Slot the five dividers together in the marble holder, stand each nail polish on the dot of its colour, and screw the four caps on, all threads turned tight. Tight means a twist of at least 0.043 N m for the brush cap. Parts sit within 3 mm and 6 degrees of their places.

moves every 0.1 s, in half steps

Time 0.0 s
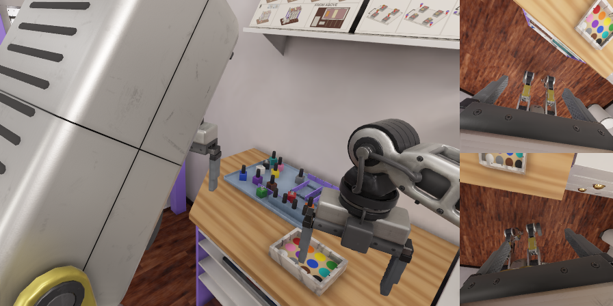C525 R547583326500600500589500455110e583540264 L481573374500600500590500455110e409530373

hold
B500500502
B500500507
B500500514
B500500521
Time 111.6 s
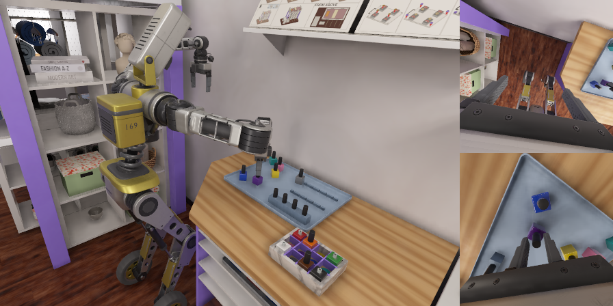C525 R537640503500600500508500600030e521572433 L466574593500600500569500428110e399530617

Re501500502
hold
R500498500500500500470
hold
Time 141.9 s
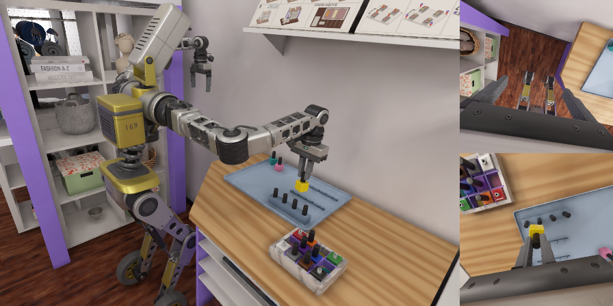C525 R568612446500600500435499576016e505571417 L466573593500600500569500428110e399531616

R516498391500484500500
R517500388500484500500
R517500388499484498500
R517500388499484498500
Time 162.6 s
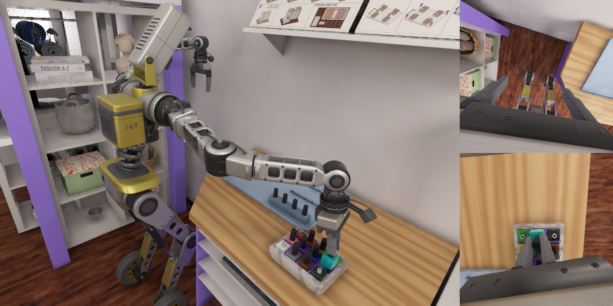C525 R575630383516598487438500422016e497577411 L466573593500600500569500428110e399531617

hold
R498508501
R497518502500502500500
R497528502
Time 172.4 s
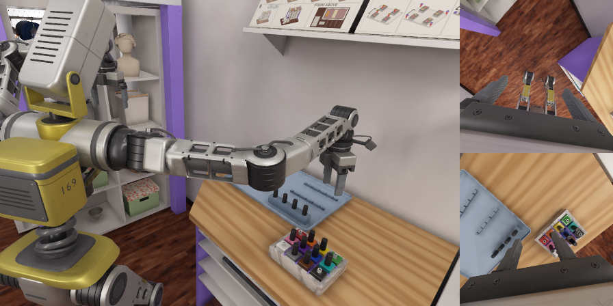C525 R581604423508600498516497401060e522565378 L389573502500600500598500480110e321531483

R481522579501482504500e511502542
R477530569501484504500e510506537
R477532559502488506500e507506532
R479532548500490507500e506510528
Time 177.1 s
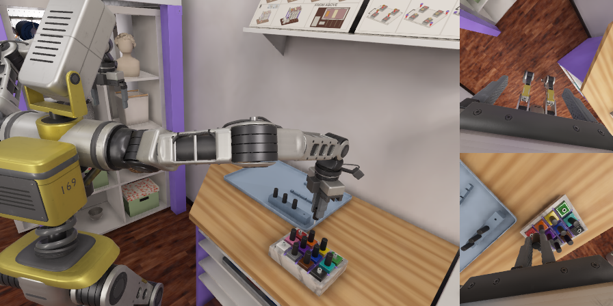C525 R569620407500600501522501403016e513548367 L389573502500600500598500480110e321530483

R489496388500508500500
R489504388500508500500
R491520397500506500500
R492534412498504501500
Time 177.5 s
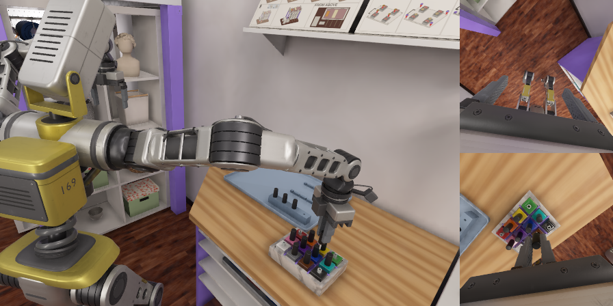C525 R567622384500600501517501402016e505544357 L389573502500600500598500480110e321530483

R494544442498504501500
R499542471
R500526490
hold
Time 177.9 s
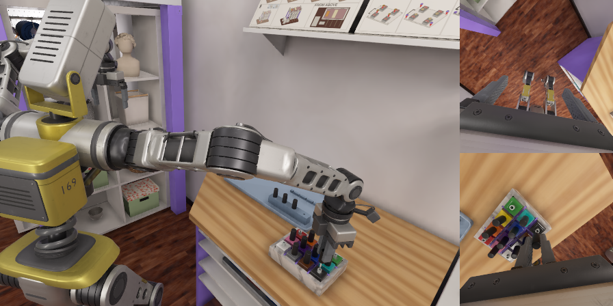C525 R566629378500600500516501401016e504546355 L389573502500600500598500480110e321530483

hold
hold
R500502500
R502504499499500498500
R500506497
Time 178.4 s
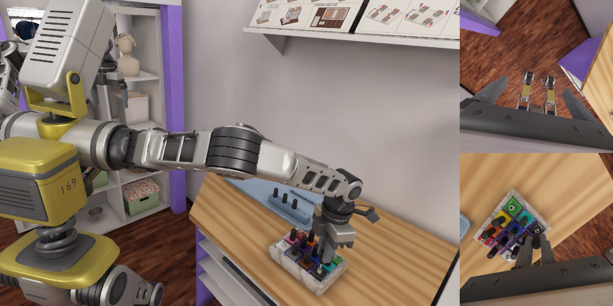C525 R566630378500600500516500401016e504546355 L389573502500600500598500480110e321530483

R500508497
R500510500
R501512502
R500512500
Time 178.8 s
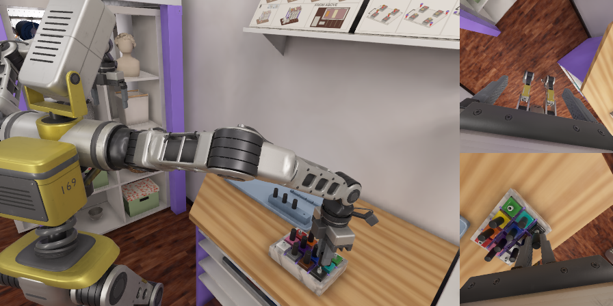C525 R566632378500600500516500401016e504547355 L389573502500600500598500480110e321530483

R500512500
R500512500
R500510500
R500510500
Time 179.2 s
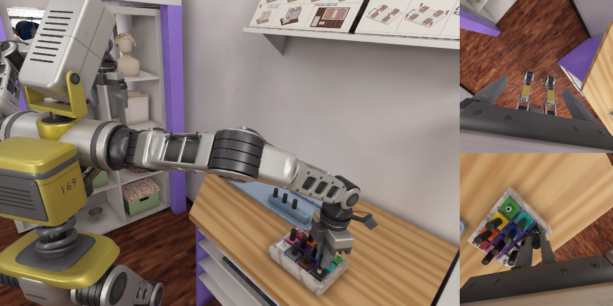C525 R566634377500600500516500401016e505548355 L389573502500600500598500480110e321530483

R500512500
R500512500
R500512500
R500512500
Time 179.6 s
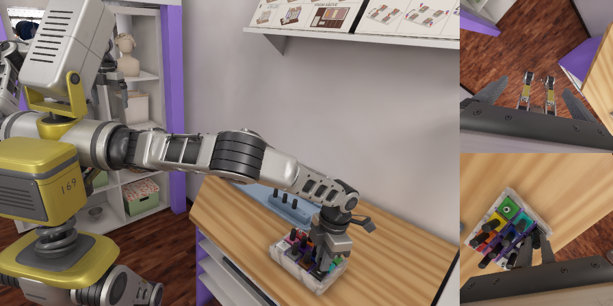C525 R566637377500600500516500401016e506549356 L389573502500600500598500480110e321530483

R500512500
R500500500
hold
hold
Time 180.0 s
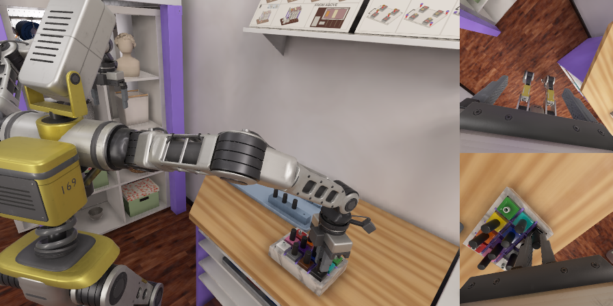C525 R566637378500600500516500401016e506549356 L389574502500600500598500480110e321530483

hold
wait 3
R500500500500524500500
R500500500500562500500
R500500500500586500500
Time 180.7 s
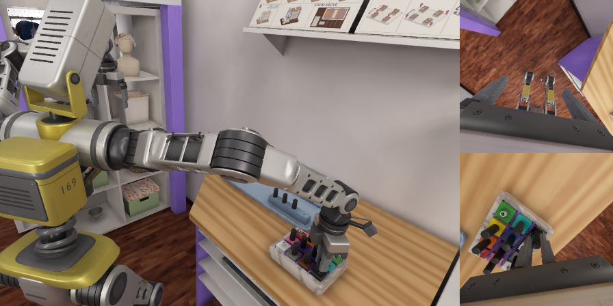C525 R566637377500600500495500400016e506548357 L389573502500600500598500480110e321530483

R500500500500592500500
R500500500500592500500
R500500500500592500500
R500500500500592500500
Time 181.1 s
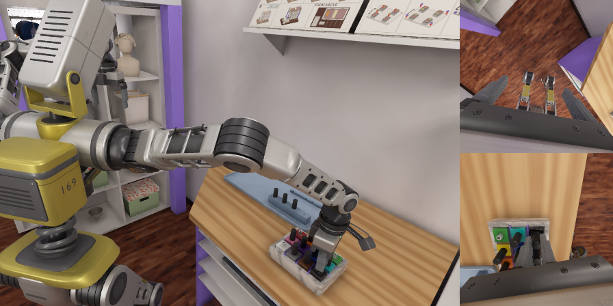C525 R566637377500600500433500426016e507545360 L389573502500600500598500480110e321530483

R500500500500594500500
R500500500500594500500
R501500502502592499500
R501500502502592499500
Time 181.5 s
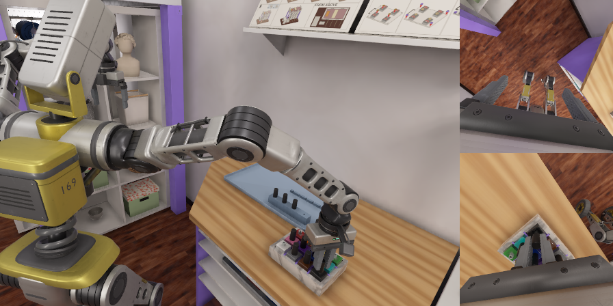C525 R566637377500600500401500486016e508541364 L389573502500600500598500480110e321530483

R501500502500592500500
R500500500500594500500
R500500500500594500500
R500500500500592500500
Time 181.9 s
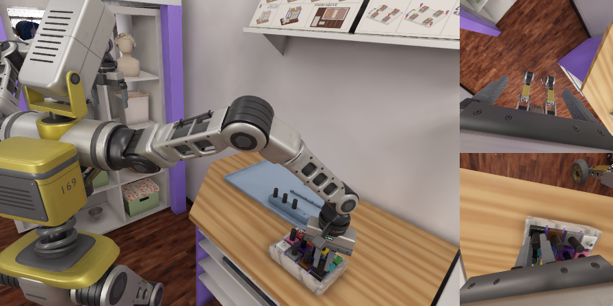C525 R566637378500600500415500552016e510538370 L389573502500600500598500480110e321530483

R500500500500592500500
R500502500500592500500
R500500500500592500500
R500500500500594500500
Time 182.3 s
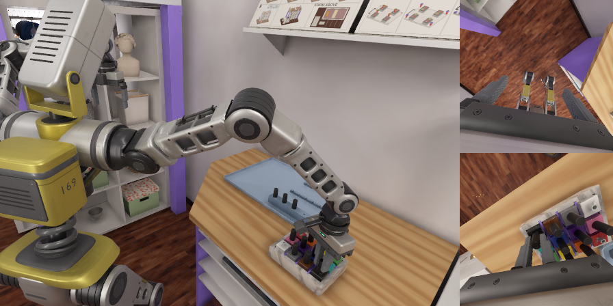C525 R566637378500600500467500594016e511536375 L389573502500600500598500480110e321530483

R500500500500594500500
R500500500500592500500
R500500500500592500500
R500502500500592500500
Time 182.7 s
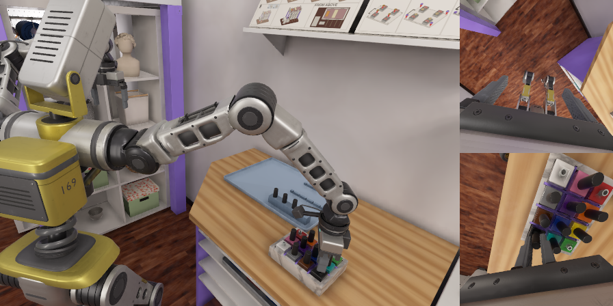C525 R566637378500600500535500594016e513534382 L389573502500600500598500480110e321530483

R502500499500592500500
R502500499500592500500
R502500499500592500500
R500500500500592500500
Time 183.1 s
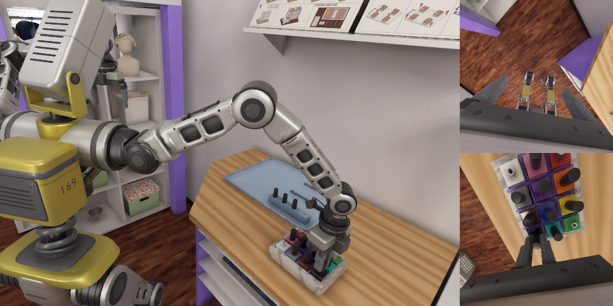C525 R566637378500600501587499550016e514534388 L389574502500600500598500480110e321530483

R500500500498594501500
R499500498498594501500
R499500498500592500500
R500500500500592500500
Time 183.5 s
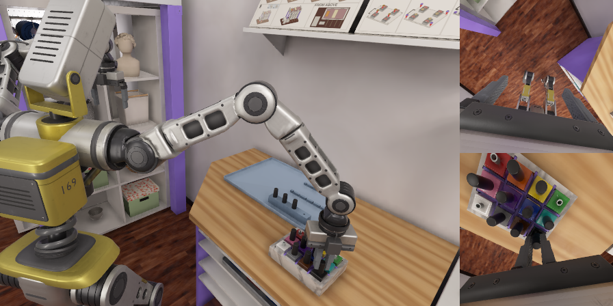C525 R566638377500600500599500483016e516534395 L389574502500600500598500480110e321530483

R500500500500592500500
R500502500500592500500
R500500500500586500500
R500500500500554500500
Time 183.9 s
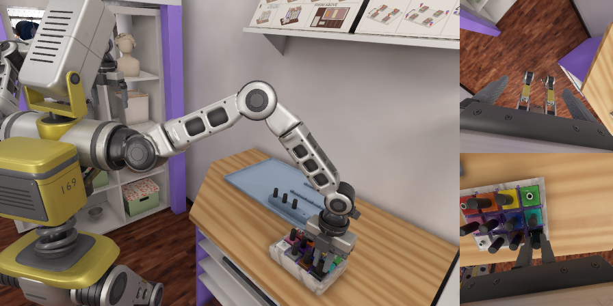C525 R566638378500600500567500426016e517535401 L389573502500600500598500480110e321530483

R500500500500520500500
hold
hold
R500500500500500500510
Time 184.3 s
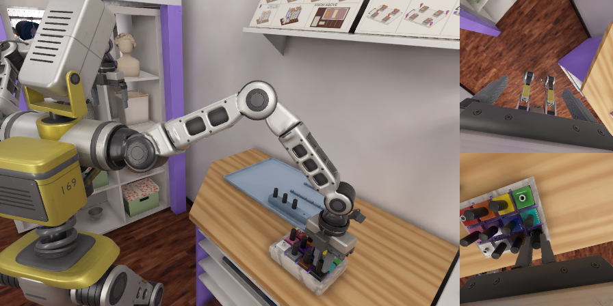C525 R566638378500600500560500420016e517536402 L389573502500600500598500480110e321530483

R500500500500500500508
hold
hold
R500500500500492500500
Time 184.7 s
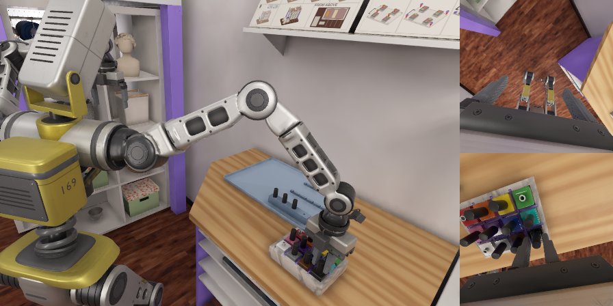C525 R566638378500600500560500420024e517536402 L389573502500600500598500480110e321530483

R500500500500460500500
R500500500500426500500
R500500500500410500500
R500500500500408500500
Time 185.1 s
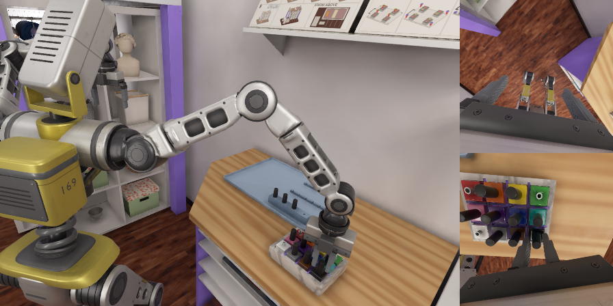C525 R566638378500600500589500454024e516535398 L389573502500600500598500480110e321530483

R500500500499406498500
R500500500499406498500
R500500500500406500500
R500500500500406500500
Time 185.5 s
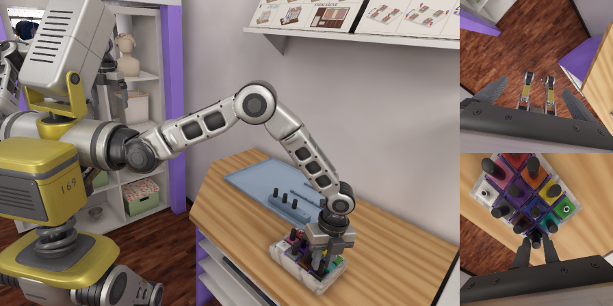C525 R566638378501600500598499522024e515534391 L389574502500600500598500480110e321530483

R499500498500408500500
R499500498500408500500
R500500500500406500500
R501500502500406500500
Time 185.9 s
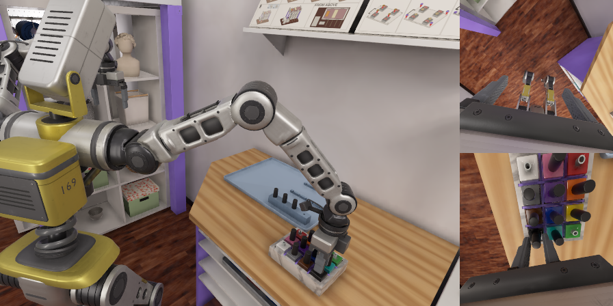C525 R566638377500600500561499580024e514534385 L389573502500600500598500480110e321530483

R500500500499406498500
R500500500499408498500
R500500500500408500500
R500500500500406500500
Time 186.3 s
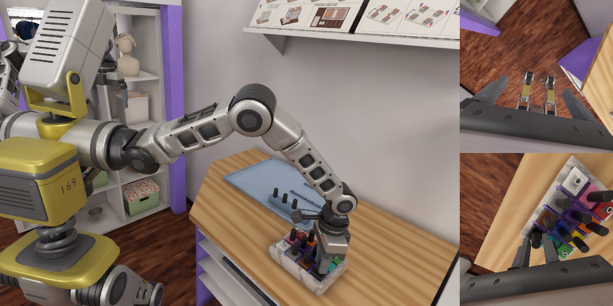C525 R566638377501600500496500600024e512535378 L389574502500600500598500480110e321530483

R500500500500406500500
R500500500500406500500
R502500499500408500500
R500500500499408498500
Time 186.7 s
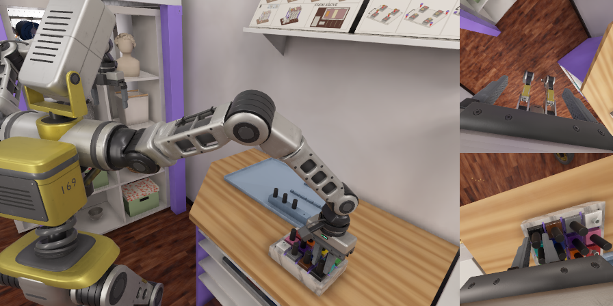C525 R566638377500600500433500574024e511537372 L389573502500600500598500480110e321530483

R500498500499406498500
R500498500500406500500
R500500500498406501500
R500502500498406501500
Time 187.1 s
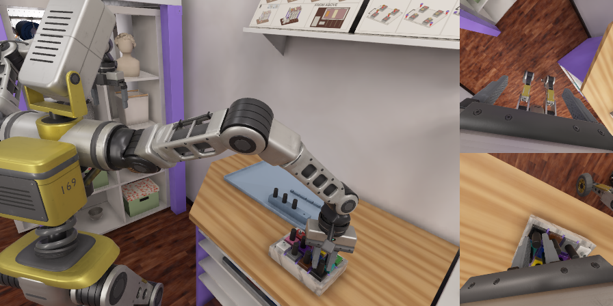C525 R566638377501600500401501513024e509539367 L389573502500600500598500480110e321530483

R500500500500408500500
R500500500500408500500
R500500500500406500500
R500500500500424500487
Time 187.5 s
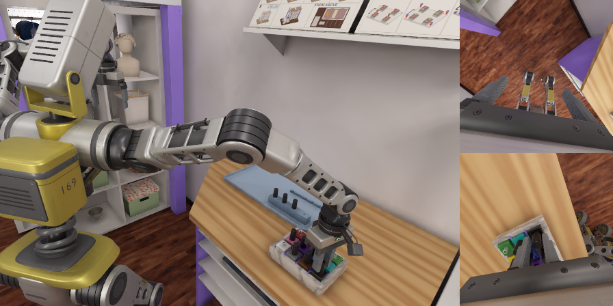C525 R566638377501600500415500447024e508543362 L389573502500600500598500480110e321530483

R500500500500460500500
hold
hold
R500500500500502500493
hold
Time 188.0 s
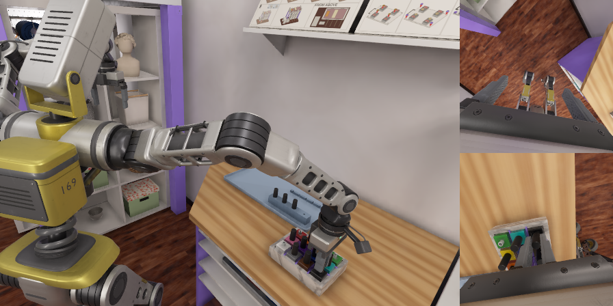C525 R566638377501600500426500433016e508543361 L389573502500600500598500480110e321530483

R500502500500500500504
hold
R500502500500518500500
R500500500500554500500
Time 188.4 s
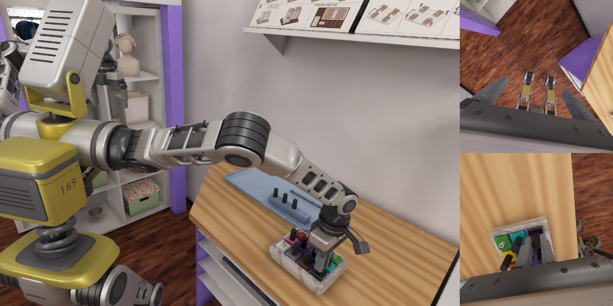C525 R566638377501600500419501441016e508543362 L389573502500600500598500480110e321530483

R500500500500584500500
R501502502500594500500
R501500502500596500500
R500500500501596502500
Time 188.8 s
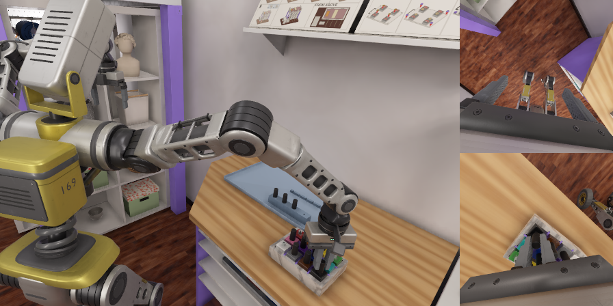C525 R566638377500600500400500506016e509540366 L389574502500600500598500480110e321530483

R500500500503596500500
R500500500500596500500
R500500500500596500500
R500500500500594500500
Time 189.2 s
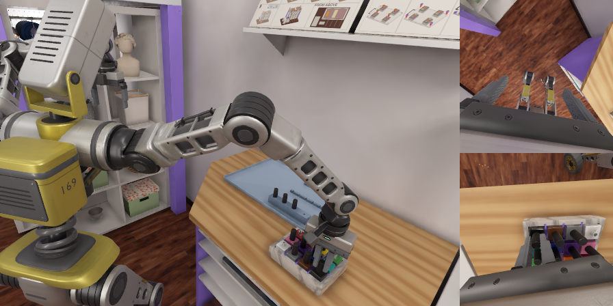C525 R566638377500600500428500570016e511537372 L389574502500600500598500480110e321530483

R501500502500594500500
R501500502500596500500
R500500500500596500500
R500500500500596500500
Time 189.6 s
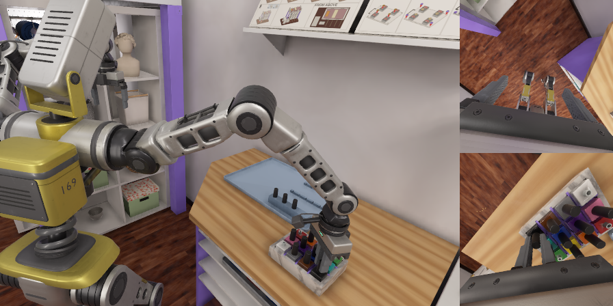C525 R566638377500600500491500600016e512535378 L389573502500600500598500480110e321530483

R500500500500594500500
R500500500500594500500
R500500500500596500500
R500500500500596500500
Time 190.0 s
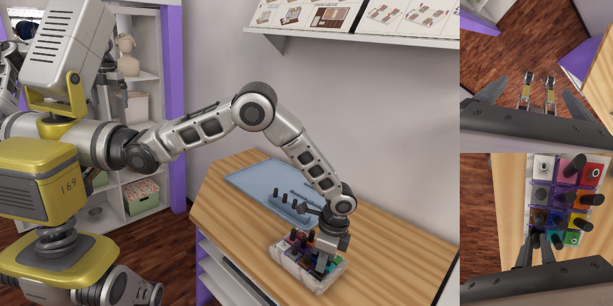C525 R566638378500600500558500581016e514534384 L389573502500600500598500480110e321530483

R500500500500596500500
R500500500500594500500
R500500500500594500500
R502500499500596500500
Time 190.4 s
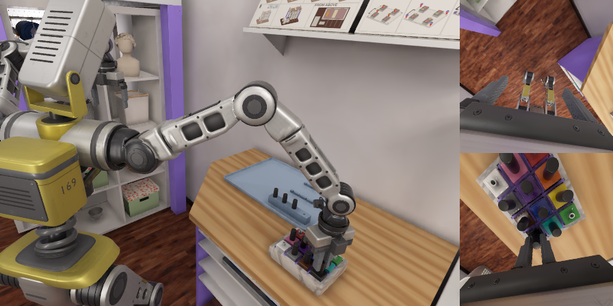C525 R566638378500600500597500524016e515534391 L389573502500600500598500480110e321530483

R502500499500596500500
R502500499500596500500
R500500500500596500500
R501500502500596500500
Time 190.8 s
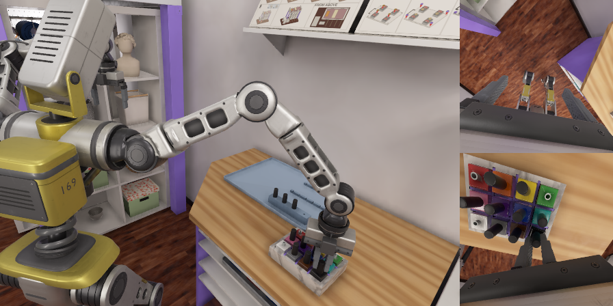C525 R566638378500600500589500455017e516535398 L389573502500600500598500480110e321530483

R503500500500596500500
R502500499500596500500
R502502499500596500500
R502502499500596500500
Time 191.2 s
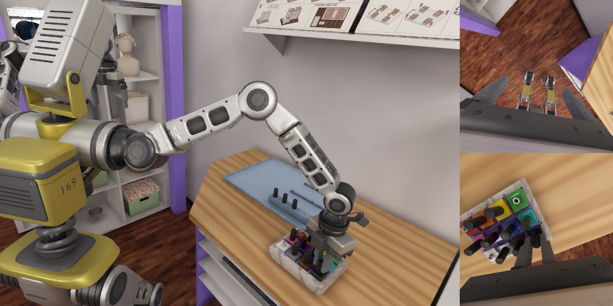C525 R566638378500600500538500408017e518537404 L389574502500600500598500480110e321530483

R500500497500596500500
R500500497500596500500
R502500499500584500500
R502500499499550498500
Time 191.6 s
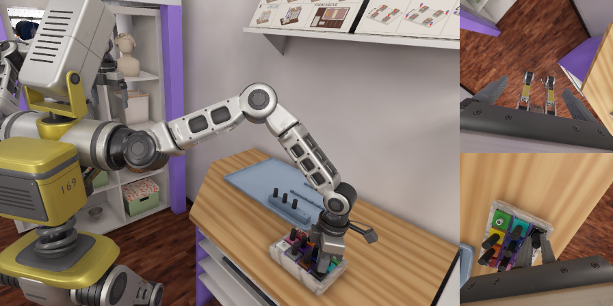C525 R567638378500600500476501403017e519539409 L389574502500600500598500480110e321530483

hold
hold
R499500498498488501500
R499500498498478501500
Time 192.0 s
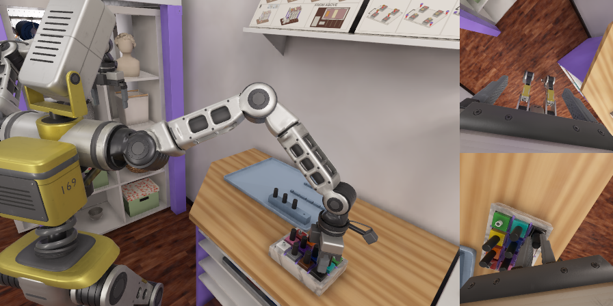C525 R566638377501600500479500402016e518539410 L389573502500600500598500480110e321530483

R500498500501482502500
R500498500501494502510
R500500500500500500508
hold
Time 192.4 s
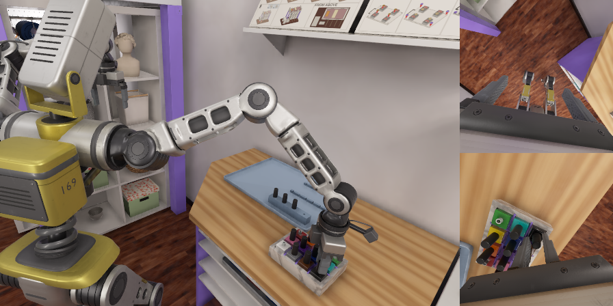C525 R566638377500600500484500401024e518539409 L389573502500600500598500480110e321530483

hold
R500496500
R500474500
R501454504500496500500
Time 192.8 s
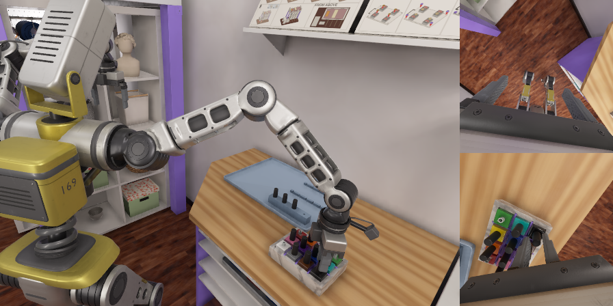C525 R567634377501600500484500401024e518538410 L390573502500600500598500480110e321530483

R499456526500478500500
R499474548500456500506
R498486571501430502500
R499492586501412502500
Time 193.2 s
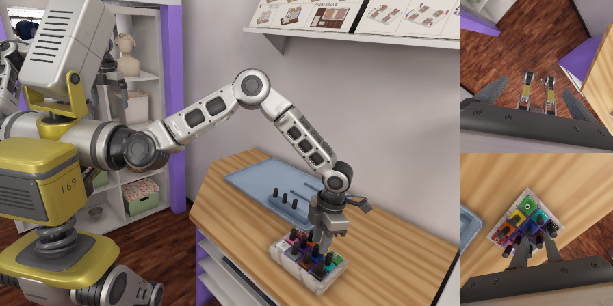C525 R566629389500600501523500403030e514532413 L389573502500600500598500480110e321530483

R498494591500404500500
R497496587500402500500
R498498584500402500500
R498500581501400502500
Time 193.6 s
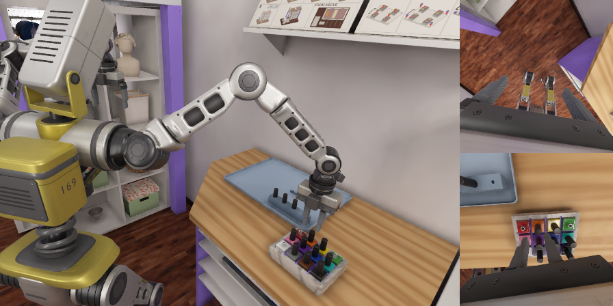C525 R566628408500600500582500443030e511528415 L389573502500600500598500480110e321530483

R498500578501400502500
R500500577502402499500
R500500580502402499500
R498502581500402500500
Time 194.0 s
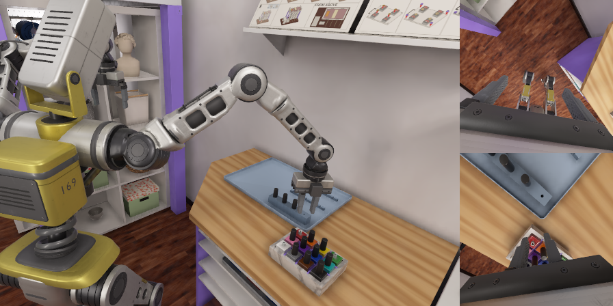C525 R566628425499600500599501514030e511528416 L389573502500600500598500480110e321530483

R498504584500402500500
R499504586501402502500
R499508586501408502500
R498512581502418499500
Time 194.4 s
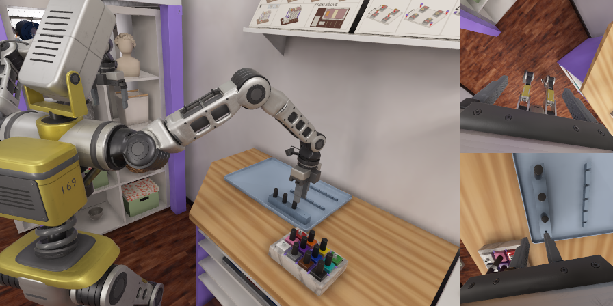C525 R566630443499600499566501575030e513532418 L389573502500600500598500480110e321530483

R498518561502440499500e507524522
R499518538502462499500
R499512518500482500500
hold
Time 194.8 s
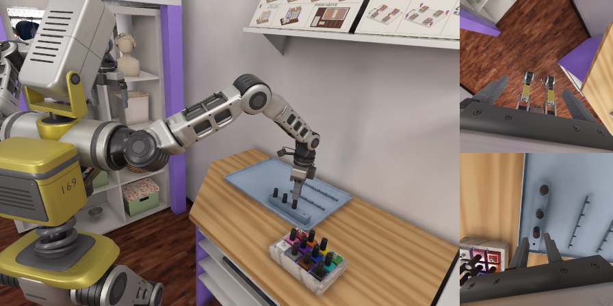C525 R566632451499600499545501589030e514536422 L389573502500600500598500480110e321531483

hold
hold
R500512500503502500500
R497524500
R497534500502500499500
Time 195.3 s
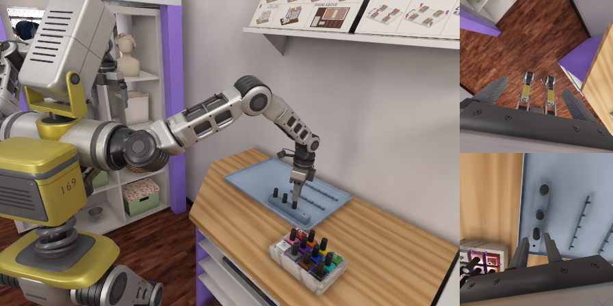C525 R566635451499600500546500589030e515538422 L389573502500600500598500480110e321531483

R500534503
R500530500
R500520500
R500512500
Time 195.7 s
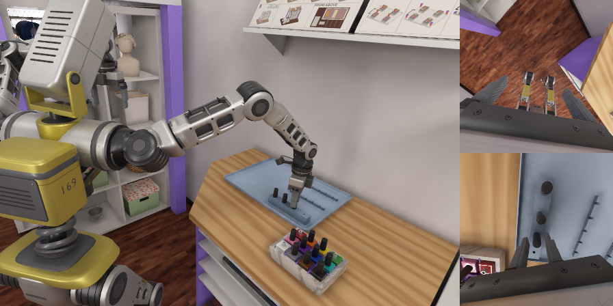C525 R565641451500600501546500589030e517541423 L389573502500600500598500480110e321531483

R501504502500500500481
R500502500
hold
hold
